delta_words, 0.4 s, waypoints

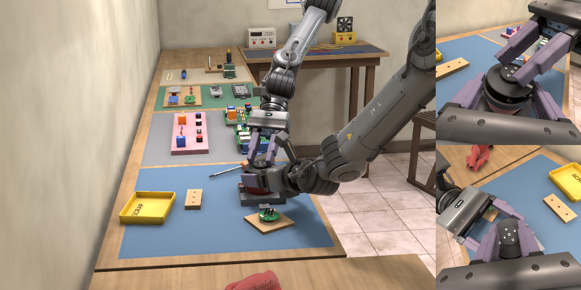R 82 448 1161, -30 64 -71, -92 0 38, 34. L 86 487 1153, -48 31 82, 86 0 50, 81. Base. Camera 544, -1 33 94, 100 4 0

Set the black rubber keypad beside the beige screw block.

R left 6 up 15 away 3 cw 1 close 9 L down 1 tipaway 0 close 9 B500500500
